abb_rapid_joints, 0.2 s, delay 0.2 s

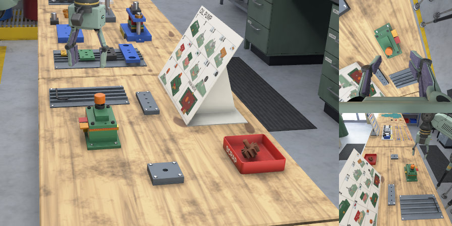R joints -67 122 62 96 -127 -109 -103, 631 54 215, 0 0 -100, -86 51 0, 70. Torso joints 560. Base. Camera 388 -1304 668, 31 86 -40, 95 -32 4
MoveAbsJ [-67.3,121.6,62.4,96.3,-126.8,-109.4,-102.8], vmax, fine, tool0;
g_MoveTo 70.4;
Set_torso [560.1];
Set_base [0.0,0.0,0.0];

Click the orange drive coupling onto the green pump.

Stop;
